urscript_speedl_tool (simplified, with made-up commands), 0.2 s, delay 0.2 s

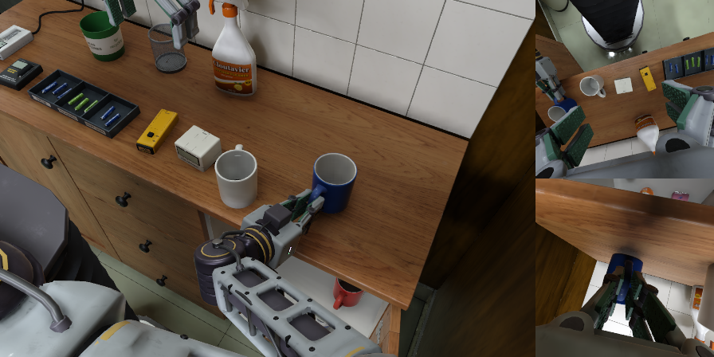R 69 652 433, 59 38 71, -77 1 63, 14. L -180 396 601, 0 100 0, -88 0 48, 112. Camera 1528, 0 79 61, 100 1 0

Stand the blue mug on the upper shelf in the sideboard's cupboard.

right: speedl(in_tool([0.000, 0.000, 0.000, 0.00, 0.00, 0.00]), a=5)
right: rq_move(255)
left: speedl(in_tool([0.000, 0.000, 0.000, 0.00, 0.00, 0.00]), a=5)
left: rq_move(0)
